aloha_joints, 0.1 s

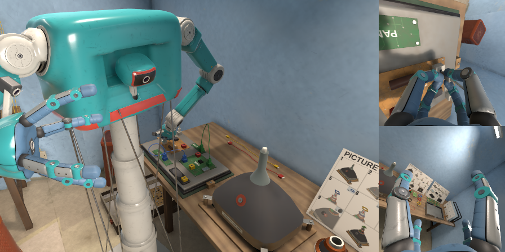R joints 9 47 20 115 112 -62 48, 439 -319 617, 53 84 -7, 85 -53 1, 126, tips 0 -73 123, 72 0 123, 0 72 123, -72 0 123. L joints -2 53 -103 101 -153 59 -67, -183 362 76, -56 18 -81, -74 -55 39, 7, tips 0 14 122, 4 0 117, 0 -6 118, -14 0 122. Torso joints 673. Base. Camera 742 -454 801, -59 65 -47, 74 67 0
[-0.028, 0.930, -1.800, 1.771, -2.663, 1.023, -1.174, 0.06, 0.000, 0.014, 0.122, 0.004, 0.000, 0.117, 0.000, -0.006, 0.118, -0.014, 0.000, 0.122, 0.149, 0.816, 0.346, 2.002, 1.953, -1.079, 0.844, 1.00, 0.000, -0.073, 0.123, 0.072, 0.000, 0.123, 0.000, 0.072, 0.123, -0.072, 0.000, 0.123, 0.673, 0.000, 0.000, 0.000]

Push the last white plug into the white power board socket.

[-0.023, 0.920, -1.800, 1.748, -2.631, 1.009, -1.191, 0.00, 0.000, 0.002, 0.114, -0.006, 0.000, 0.110, 0.000, 0.006, 0.110, 0.008, 0.000, 0.106, 0.149, 0.816, 0.346, 2.002, 1.953, -1.079, 0.844, 1.00, 0.000, -0.073, 0.123, 0.072, 0.000, 0.123, 0.000, 0.072, 0.123, -0.072, 0.000, 0.123, 0.673, 0.000, 0.000, 0.000]
